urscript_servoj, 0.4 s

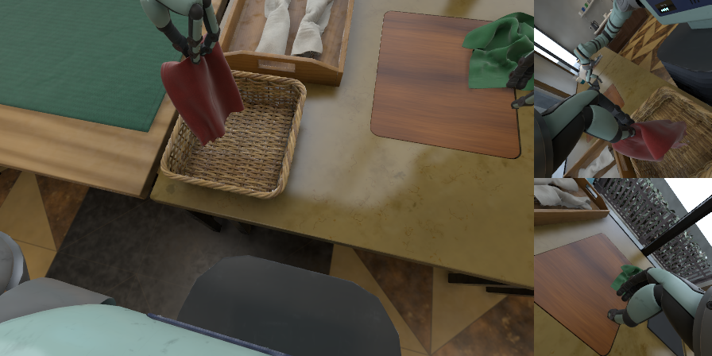R joints 49 70 -23 122 84 -100 83, 536 -271 122, -1 0 -100, 100 0 -1, 25, tips 13 20 104, 18 58 105, 3 58 105. L joints 68 78 -26 120 146 -94 -1, 425 183 227, 0 0 -100, -1 100 0, 0, tips 12 -29 105, 19 -39 104, 3 -41 105. Torso joints 143. Base. Head 14 54. Camera 193 18 475, 33 14 -93, 24 -97 -6
servoj([0.8629, 1.2210, -0.4079, 2.1278, 1.4651, -1.7533, 1.4530]) # right
rq_move(175) # right
set_thumb([0.013, 0.020, 0.104]) # right
set_index([0.018, 0.058, 0.105]) # right
set_middle([0.003, 0.058, 0.105]) # right
servoj([1.1824, 1.3575, -0.4614, 2.0950, 2.5487, -1.6383, -0.0242]) # left
rq_move(255) # left
set_thumb([0.012, -0.029, 0.105]) # left
set_index([0.019, -0.039, 0.104]) # left
set_middle([0.003, -0.041, 0.105]) # left
set_torso([0.143])
set_base([0.000, 0.000, 0.0000])
set_head([0.2491, 0.9507])

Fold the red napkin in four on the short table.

set_middle([0.004, 0.059, 0.105]) # right
servoj([1.0484, 1.3986, -0.4124, 2.1049, 2.5286, -1.6059, -0.1271]) # left
set_thumb([0.014, -0.046, 0.099]) # left
set_index([0.017, -0.031, 0.101]) # left
set_middle([0.004, -0.036, 0.103]) # left
set_base([0.000, 0.000, 0.0001])
